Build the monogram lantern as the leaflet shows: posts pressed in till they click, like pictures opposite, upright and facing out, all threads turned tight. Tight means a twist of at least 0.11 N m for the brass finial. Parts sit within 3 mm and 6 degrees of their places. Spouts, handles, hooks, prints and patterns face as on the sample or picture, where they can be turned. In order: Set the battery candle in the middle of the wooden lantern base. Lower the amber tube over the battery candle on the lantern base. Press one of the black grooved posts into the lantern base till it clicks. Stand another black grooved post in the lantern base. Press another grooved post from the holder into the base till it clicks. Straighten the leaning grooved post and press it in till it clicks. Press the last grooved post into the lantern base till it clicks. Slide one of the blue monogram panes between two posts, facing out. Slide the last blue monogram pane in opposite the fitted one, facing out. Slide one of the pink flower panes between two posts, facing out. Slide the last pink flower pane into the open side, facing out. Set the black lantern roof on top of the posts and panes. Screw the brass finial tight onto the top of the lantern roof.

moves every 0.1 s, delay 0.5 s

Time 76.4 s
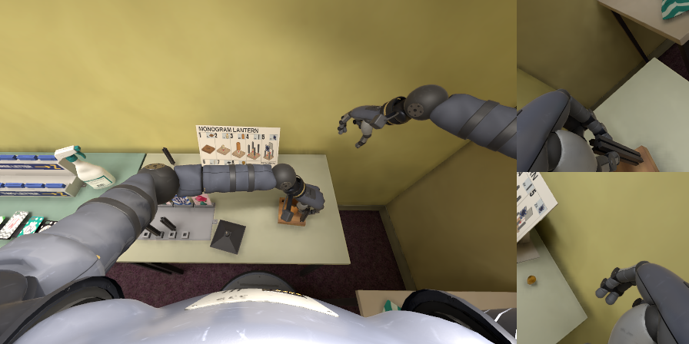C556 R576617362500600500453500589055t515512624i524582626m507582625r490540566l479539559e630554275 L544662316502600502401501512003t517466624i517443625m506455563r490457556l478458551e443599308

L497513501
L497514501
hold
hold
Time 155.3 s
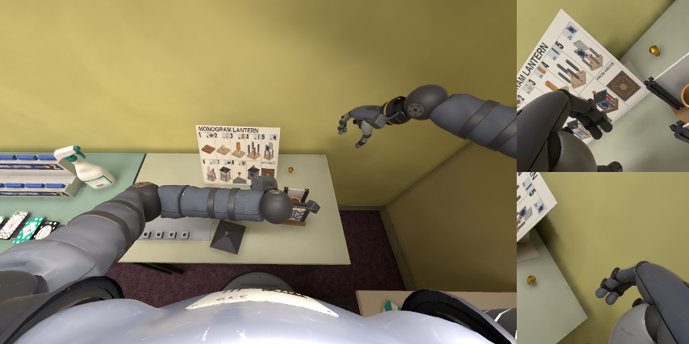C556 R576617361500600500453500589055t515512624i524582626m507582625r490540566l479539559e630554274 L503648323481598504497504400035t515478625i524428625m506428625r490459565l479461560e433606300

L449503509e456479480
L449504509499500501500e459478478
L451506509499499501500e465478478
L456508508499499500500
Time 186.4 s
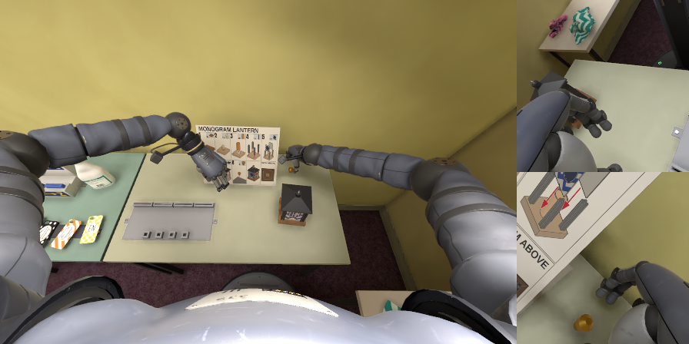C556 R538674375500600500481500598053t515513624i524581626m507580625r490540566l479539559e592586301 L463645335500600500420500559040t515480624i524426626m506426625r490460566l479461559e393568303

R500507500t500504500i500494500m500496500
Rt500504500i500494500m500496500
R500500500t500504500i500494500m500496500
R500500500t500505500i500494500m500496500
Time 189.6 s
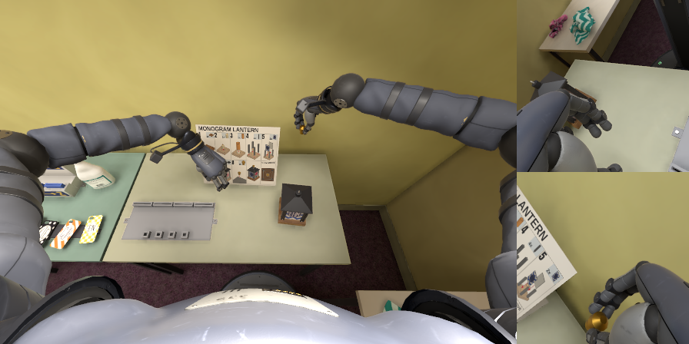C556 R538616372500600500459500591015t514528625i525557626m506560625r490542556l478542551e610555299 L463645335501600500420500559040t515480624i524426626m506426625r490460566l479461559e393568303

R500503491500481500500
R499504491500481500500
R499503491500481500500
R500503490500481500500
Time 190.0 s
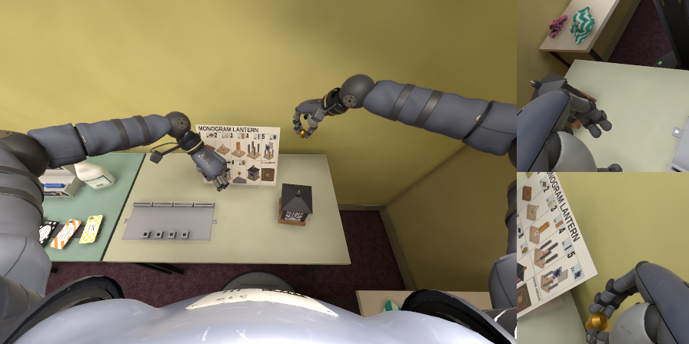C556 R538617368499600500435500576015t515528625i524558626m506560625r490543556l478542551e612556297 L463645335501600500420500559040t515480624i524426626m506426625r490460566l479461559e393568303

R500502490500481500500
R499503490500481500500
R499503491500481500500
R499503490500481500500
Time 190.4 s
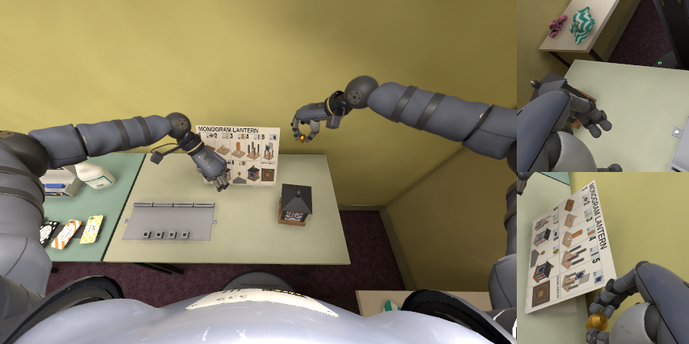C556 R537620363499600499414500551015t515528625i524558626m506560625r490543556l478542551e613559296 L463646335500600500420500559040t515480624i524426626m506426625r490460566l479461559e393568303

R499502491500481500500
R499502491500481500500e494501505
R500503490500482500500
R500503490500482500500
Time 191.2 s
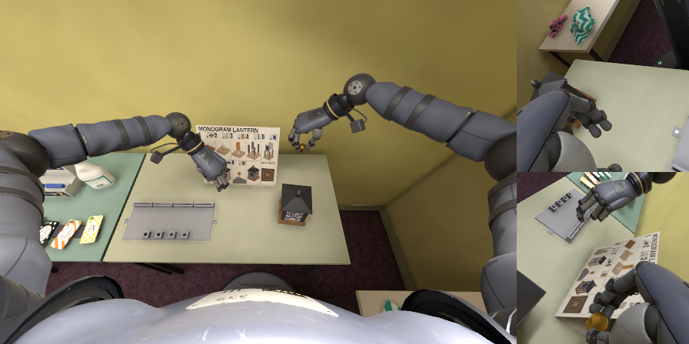C556 R537622355499600500400499499015t515528625i524558626m506560625r490543556l478542551e610563298 L463645335500600500420500559040t515480624i524426626m506426625r490460566l479461559e393568303

R499502490500482500500
R499502490500482499500e491498507
R499503490500481499500e490498507
R500503491500481500500e490499507
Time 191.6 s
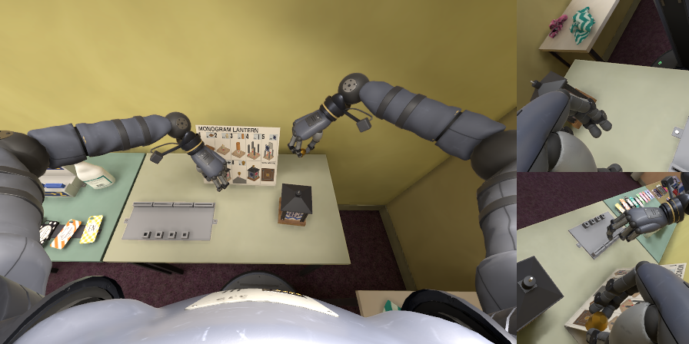C556 R537623350499600500406499467015t515528625i524558626m506560625r490543556l478542551e606566301 L463645335500600500420500559040t515480624i524426626m506426625r490460566l479461559e393568303

R500503491499482500500
R499502491500482500500
R499503490500481500500
R499503490500481500500
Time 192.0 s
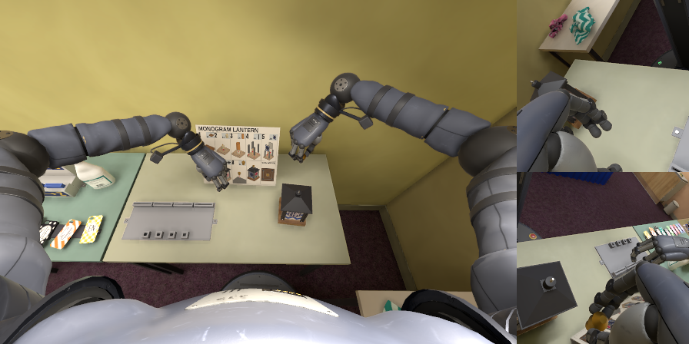C556 R536624346500600500419500441015t515528625i524558626m506560625r490543556l478542551e602566303 L463645335500600500420500559040t515480624i524426626m506426625r490460566l479461559e393568303

R499502490500481500500
R499503490500481499500
R500503490500482499500
R500502491500482500500e492497505
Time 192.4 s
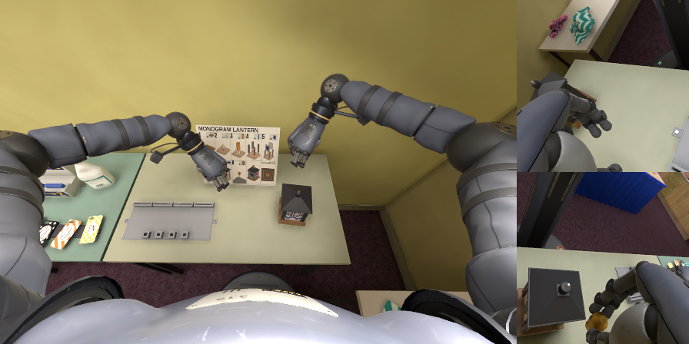C556 R536626342499600500439499421015t515528625i524558626m506560625r490543556l478542551e598566306 L463645335500600500420500559040t515480624i524426626m506426625r490460566l479461559e393568303

R500503491500481500500e491498505
R499503490500481500500e492499504
R499503490499482500500e492499504
R499502491500482500500
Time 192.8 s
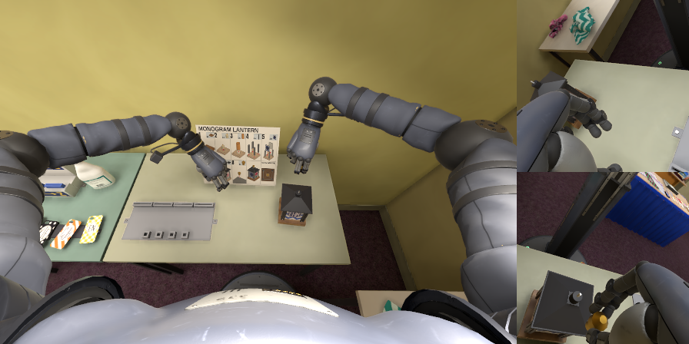C556 R536627338500600500464500407015t515528625i524558626m506560625r490543556l478542551e594567308 L463645335501600500420500559040t515480624i524426626m506426625r490460566l479461559e393568303

R499503490500481500500
R499503490500481500500e493496504
R499504490500482500500e492489506
R500505491500482500500e493490505
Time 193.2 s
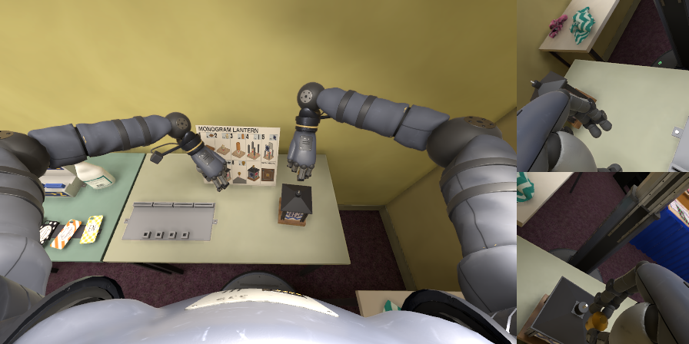C556 R536629334500600499493499400015t515528625i524558626m506560625r490543556l478542551e591566309 L463645335500600500420500559040t515480624i524426626m506426625r490460566l479461559e393568303

R500507491500482500500
R500510493500485500500
R500511494500490500500
R500507497500495500500
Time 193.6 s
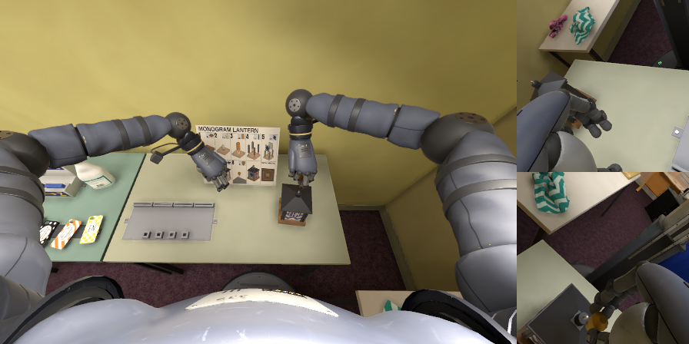C556 R535630329500600500521500402015t515528625i524558626m506560625r490543556l478542551e588564311 L463645335500600500420500559040t515480624i524426626m506426625r490460566l479461559e393568303

hold
hold
hold
R499501498501500497500
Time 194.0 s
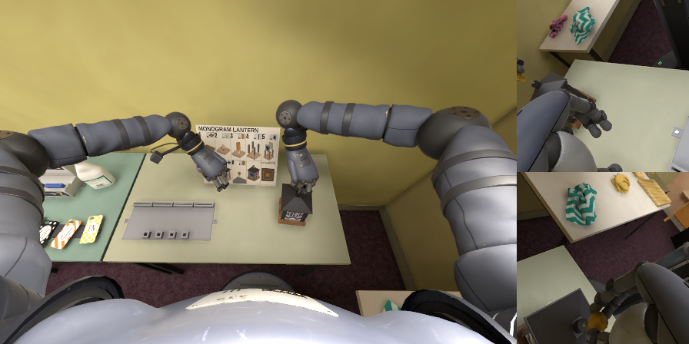C556 R535634326500600500542500409015t515528625i524558626m506560625r490543556l478542551e586564312 L464645335501600500420500559040t515480624i524426626m506426625r490460566l479461559e393568303

R499503496502500495500
hold
hold
hold
R501501500
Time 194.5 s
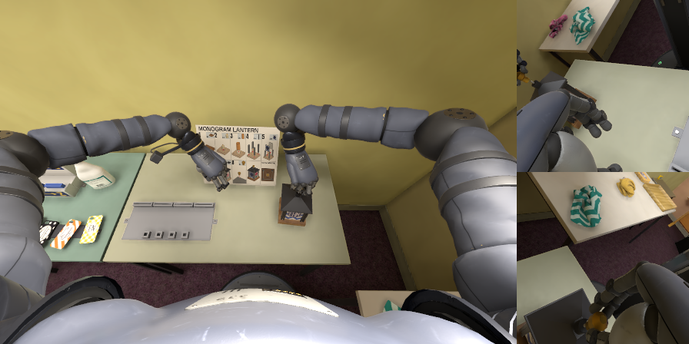C556 R535635326500600500544500410015t515528625i524558626m506560625r490543556l478542551e585565312 L463645335501600500420500559040t515480624i524426626m506426625r490460566l479461559e393568303

R501502500
R500503500501500499500
R500504500
R500503499500500500500
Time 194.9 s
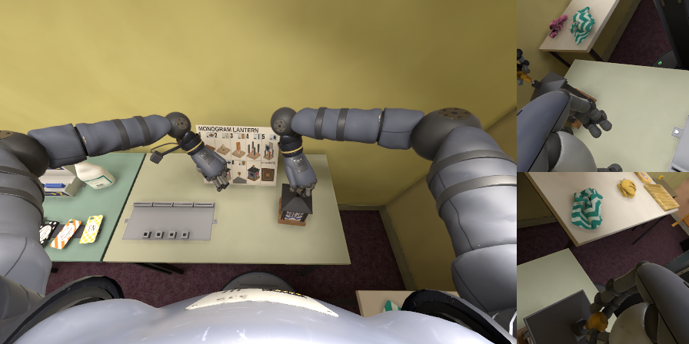C556 R535635325504600501544499410015t515528625i524558626m506560625r490543556l478542551e584565312 L463645335501600500420500559040t515480624i524426626m506426625r490460566l479461559e393568303

R500503499
hold
hold
hold
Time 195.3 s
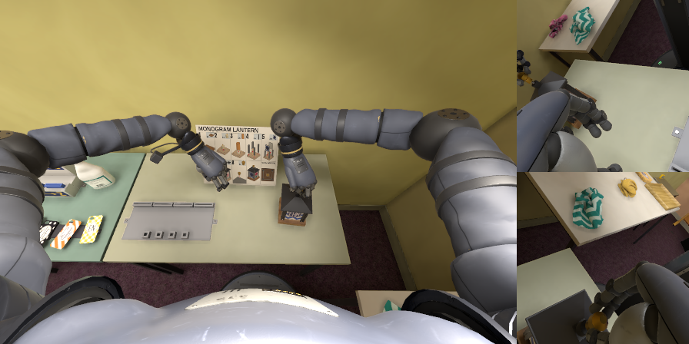C556 R535637325505600502544500410015t515528625i524558626m506560625r490543556l478542551e584565312 L463645335500600500420500559040t515480624i524426626m506426625r490460566l479461559e393568303

R500501500
R500502500
R500503500
hold
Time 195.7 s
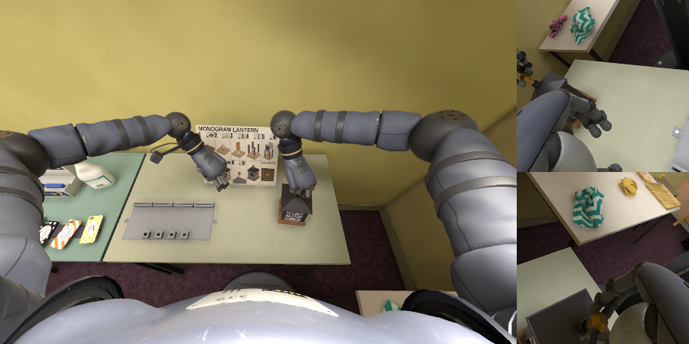C556 R535638325505600502544500410015t515528625i524558626m506560625r490543556l478542551e584566312 L463645335501600500420500559040t515480624i524426626m506426625r490460566l479461559e393568303

R500502499t502513497i498491497
hold
Rm500496499
R500502500
R500502500500503500500
R500502500500514500500
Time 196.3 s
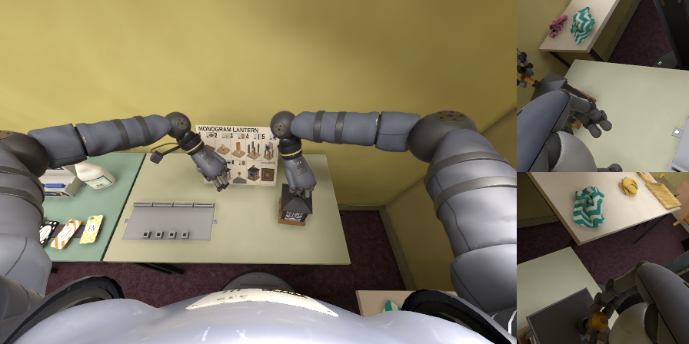C556 R535638325505600502544500410015t515528625i524557626m506559625r490543556l478542551e584566312 L463645335501600500420500559040t515480624i524426626m506426625r490460566l479461559e393568303

R500502500500527500500
R500502500500539501500e520505491
R499503500500548501500
R499503500500553500500
R500502500500554500500e537504478
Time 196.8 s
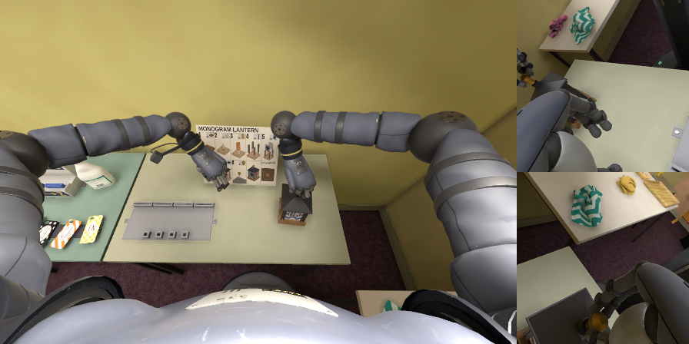C556 R535638325505600502535500406015t515528625i524557626m507560626r490543556l478542551e585567312 L464645335501600500420500559040t515480624i524426626m506426625r490460566l479461559e393568303

R500502501500553501500 L500500500
R500503501501553501500
R500503501501554500500e538497469
R501502501500553500500
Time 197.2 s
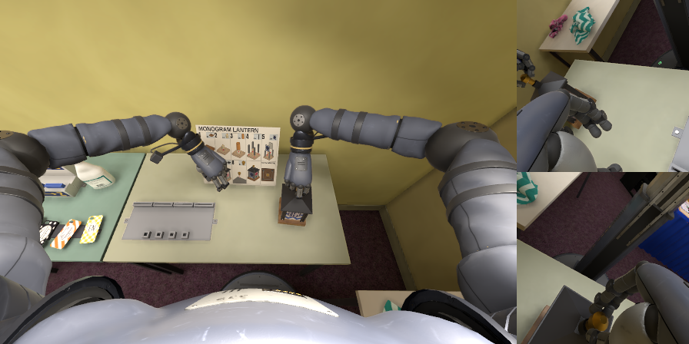C556 R535638325505600498469500405015t514528625i524557626m507560626r490543556l478542551e596570306 L463645335501600500420500559040t515480624i524426626m506426625r490460566l479461559e393568303

R501502501500548501500
R501503501500544501500
R502503501500541500500
R502503500500538500500e513502482
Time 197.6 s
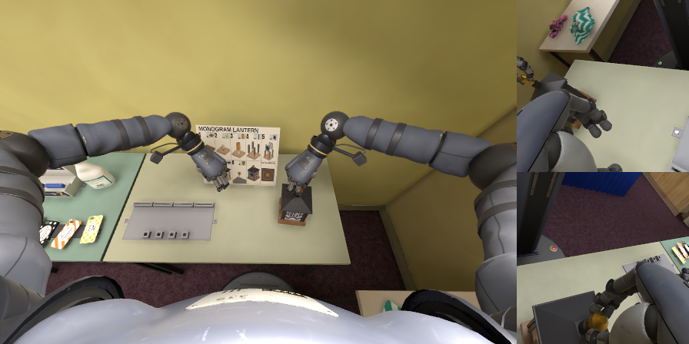C556 R534638325503600496410501456015t514528625i524557626m507560626r490543556l478542551e612569295 L463645335501600500420500559040t515480624i524426626m506426625r490460566l479461559e393568303

R501503500500536500500e509513482
R501503500500536500500
R502503500501537500500
R502503500501538500500
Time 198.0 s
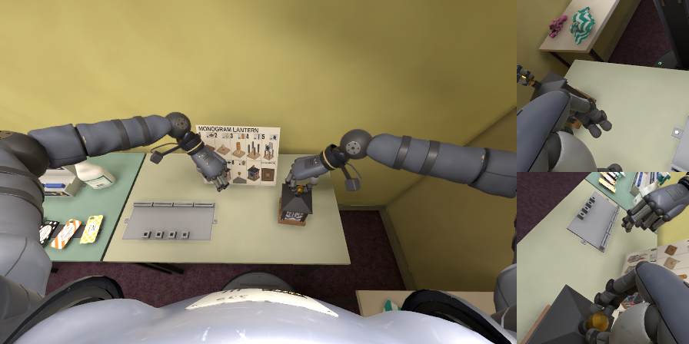C556 R534638326500600495401501515015t514528625i524557626m507560626r490543556l478542551e620567286 L463645335501600500420500559040t515480624i524426626m506426625r490460566l479461559e393568303

R502503500500542500500
R502503500500549500500
R502503500500553500500
R502503500500554500500e464537517
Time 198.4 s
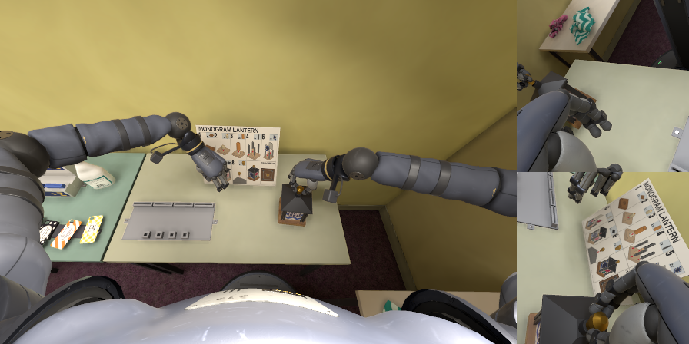C556 R534639326498600496423500564015t514528625i524557626m507560626r490543556l478542551e624571279 L463645335501600500420500559040t515480624i524426626m506426625r490460566l479461559e393568303

R502503500500554499500
R502503499500553499500
R501502499500544499500e460521518
R499502499500530499500e477485532
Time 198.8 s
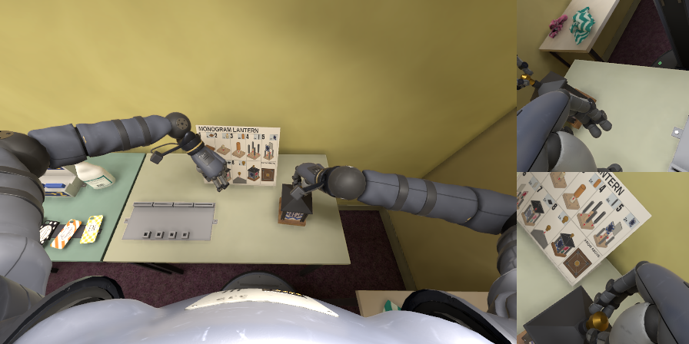C556 R534639326495600500490500600015t514529625i524557626m507560626r490543556l478542551e617587279 L463645335500600500420500559040t515480624i524426626m506426625r490460566l479461559e393568303

R500503499500521499500e487461541
R501503499499519499500t504513497m499494498e489460536
R501502499499519500500e486467528
R501502499499519500500e485473522
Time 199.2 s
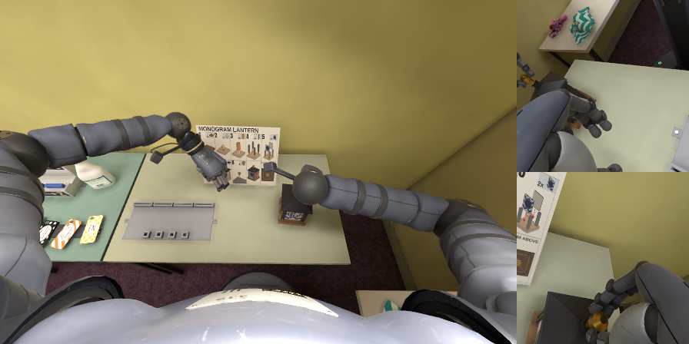C556 R535639326495600503555500583015t514529625i524557626m507560626r490543556l478542551e604598284 L464645335501600500420500559040t515480624i524426626m506426625r490460566l479461559e394568303

R501502499499524500500e482476520
R501502499499528500500e480480517
R501502499500519499500e487488510
R501502499500507499500
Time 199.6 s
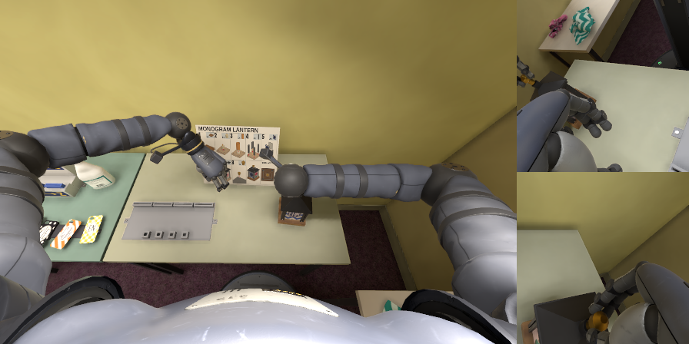C556 R535638326497600505581499558015t514529625i524557626m506560626r490543556l478542551e594583302 L464645335500600500420500559040t515480624i524426626m506426625r490460566l479461559e393568303

hold
hold
R500501500497500500500t501508498i499495498m500498499
R500499500494498499500t500501500i500499500m500501500e498491504
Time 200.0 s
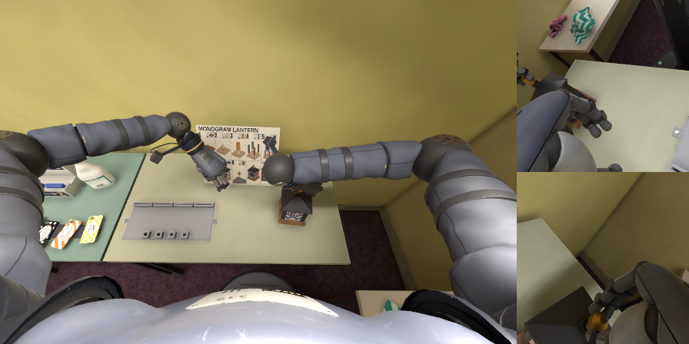C556 R535639326499600505595499530015t515528625i524557626m506559626r490543556l478542551e589576308 L464645335501600500420500559040t515480624i524426626m506426625r490460566l479461559e393568303

R500498500496488499500t500499500i500501500m500501500e500478507
R500498500499476500500t500497500i500502500m500502500
R500498500500465500500t499497500i499503500m500504500e513477500
R500498500500456500500t499494499i500509499m500508499r500499502l500499501
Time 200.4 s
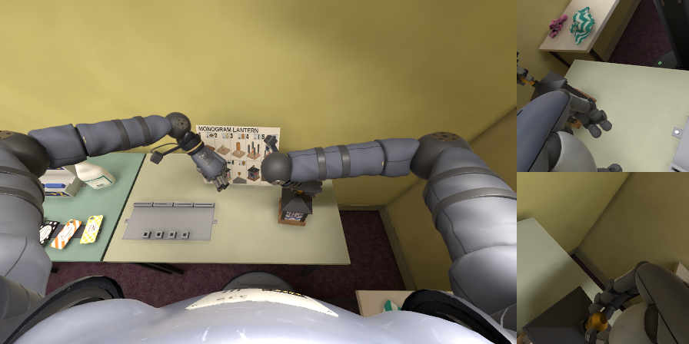C556 R535639326500600504596499527015t515528625i524557626m506559626r490543556l478542551e587575309 L463645335501600500420500559040t515480624i524426626m506426625r490460566l479461559e393568303

R500498500500453500500t500498500i500509499m500506500r500499504
R499499500500453500500t500501500i500506499r500499503l501498505
R499500500500452500500t500503500r500499506l500499504
R499500500500452500500l500499503e534479479
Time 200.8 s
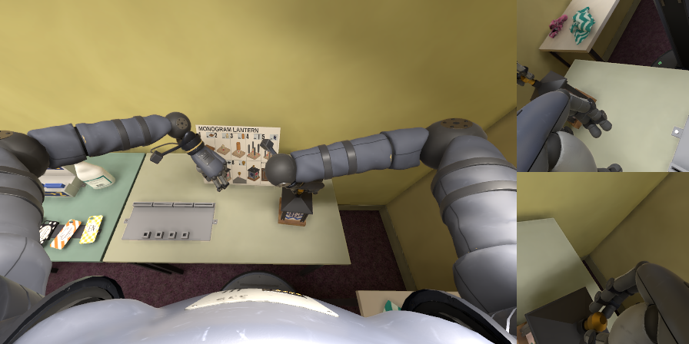C556 R535638326500600500582500558021t515525625i524560626m506562626r490543556l478542551e590566310 L464645335501600500420500559040t515480624i524426626m506426625r490460566l479461559e393568303

R500499499499452500500r500499505l500500502e535483474
R500499500499452500500r500500502e536490470
R500500500500453501500r500500502l501500502e529495472
R500500500500454501500
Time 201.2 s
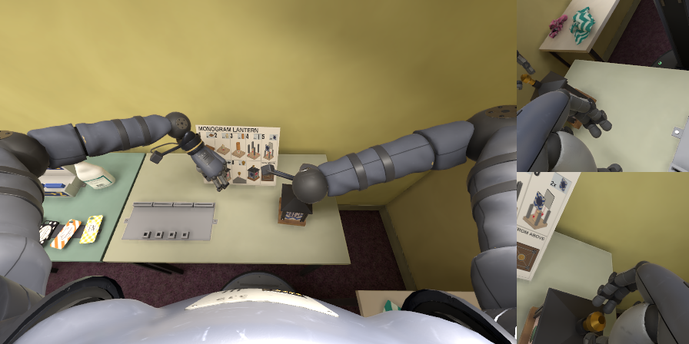C556 R535638326501600500522500598029t515524625i524568625m506568626r490541561l478539555e603557304 L463645335501600500420500559040t515480624i524426626m506426625r490460566l479461559e393568303

R500500500500460501500l500500502e506481493
R499499502500470501500e500485499
R500499502500484501500l500500501
hold
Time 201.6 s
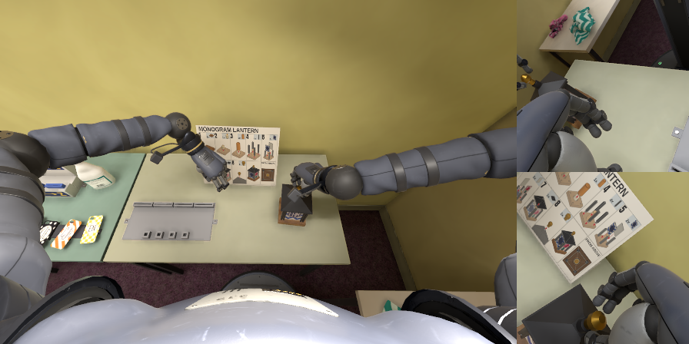C556 R534638326501600500451501587028t515525625i524568625m506568626r490541565l478539557e617551293 L463646335501600500420500559040t515480624i524426626m506426625r490460566l479461559e393568303

hold
hold
R500501500499500500500t500506500i500496500m500494499e500502500
R499501500e500504500
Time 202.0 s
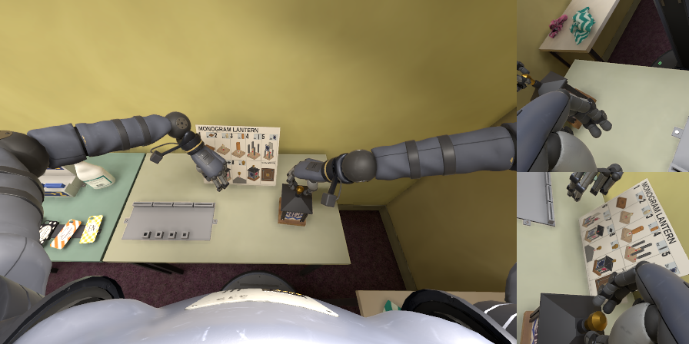C556 R534637326500600500418500557028t515525625i524568625m506568626r490541566l478539559e618544292 L464645335501600500420500559040t515480624i524426626m506426625r490460566l479461559e393568303

Rt500506500i500495500m500494500e500502500
Rt500500499i500495500m500496500
Ri500495500m500495500e501503499
R499501500500501500500i500495500m501500500
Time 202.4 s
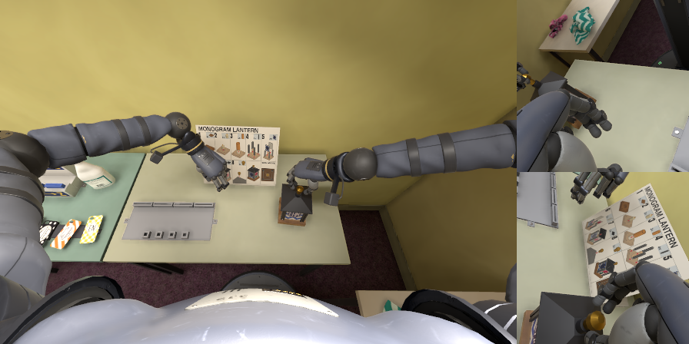C556 R534637326500600500417500556026t515526625i524568625m506567626r490540566l479539559e617544292 L463645335500600500420500559040t515480624i524426626m506426625r490460566l479461559e393568303

R500502500500506500500i500495500
R501501500500511500500i500497500
R501501500500514500500t501505499i499499499m500496499
R501501500500515499500t502509498i499497498m499494498r500500497l500500498
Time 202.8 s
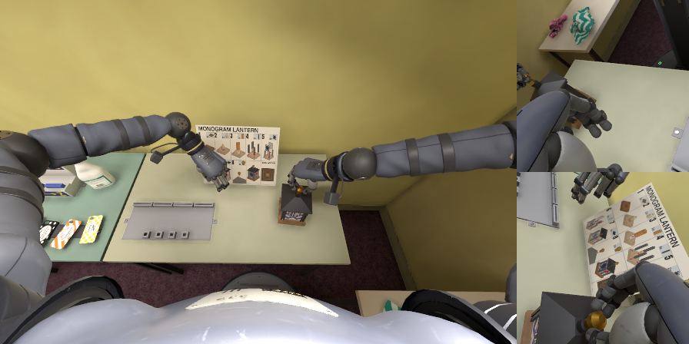C556 R534638326500600500417500556018t515528624i524561625m506561626r490540566l479539559e618545292 L463645335500600500420500559040t515480624i524426626m506426625r490460566l479461559e393568303

R500501500500515499500t501508499l501500497
R500502500500515500500i499496499r500500497
R501501500500516500500r500500497l501501498
R501501500500516500500t501509498i499496499l500500498
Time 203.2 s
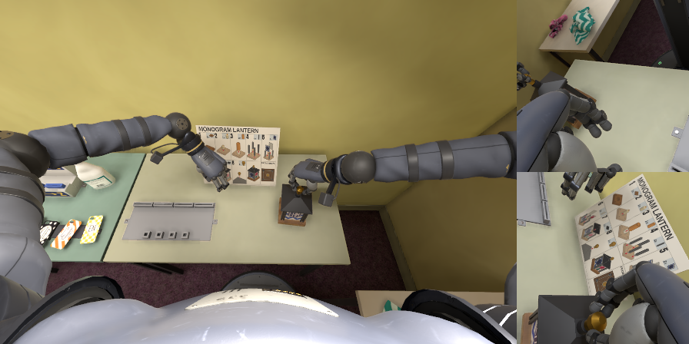C556 R534638326500600500426500568018t514527624i524559626m507561626r490540566l479539559e620552289 L463646335501600500420500559040t515480624i524426626m506426625r490460566l479461559e393568303

R500502500500516500500t501510497i499495498m500495498r500500497l500500498
R500503500500518500500i499494498r500500497l500500498
R501503500500529499500l500501498
R501503500500541499500r500501497l500501498e476523519
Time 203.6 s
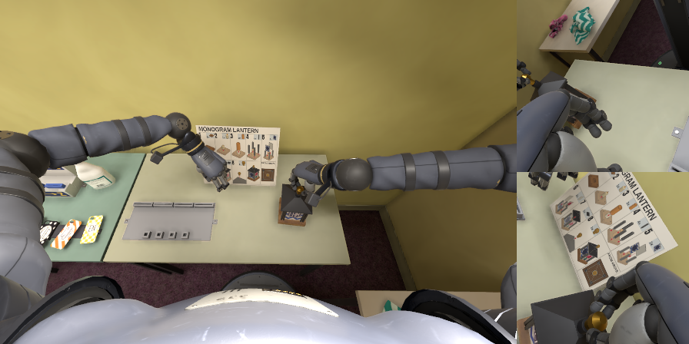C556 R534638326500600499444501583016t515529624i524559625m506560625r490540562l479540556e620558288 L463646335501600500420500559040t515480624i524426626m506426625r490460566l479461559e393568303

R501503500500547500500
R501502500500548499500e463522525
R501502500500548499500r499501499l500501499e460520524
R501503500500548499500e461521519
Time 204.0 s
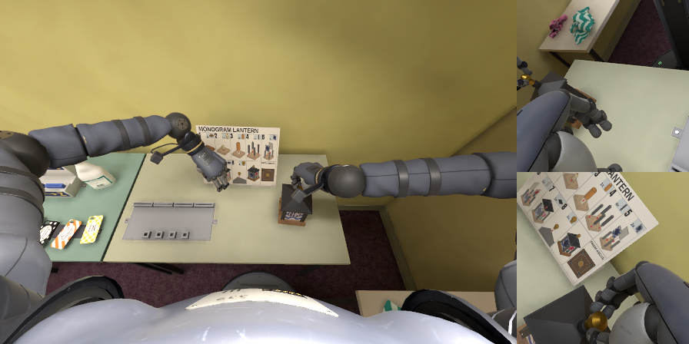C556 R534639326500600499474501597015t515529624i524559625m506560625r491540559l479540553e617565291 L463646335500600500420500559040t515480624i524426626m506426625r490460566l479461559e393568303

R501503499499548499500e462508520
R501502499499547499500t501511498r500501499e464490523
R500502499499540499500e470483520
R500502499499531499500e478483515
